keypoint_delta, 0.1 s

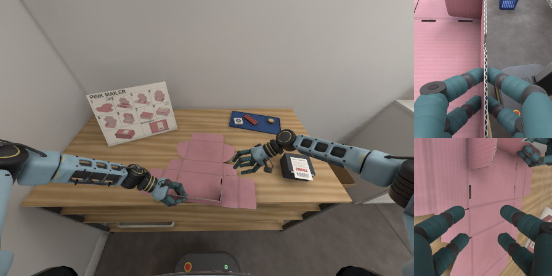R 143 561 336, -72 69 -8, -70 -71 8, 38, tips 18 -28 132, 19 27 131, -19 26 131, -19 -25 131. L -107 629 223, 75 66 -11, -15 0 -99, 0, tips 19 8 130, 19 -5 130, -19 -6 130, -19 6 130. Base. Head 0 48. Camera 1486, 0 74 67, 100 0 0

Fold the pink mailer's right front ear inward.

R540540537466477520478456520t500499500i500501500m500501500r500499500 L489498502510486494512486502t500473482i500536470m500535472r500465472 B500500500
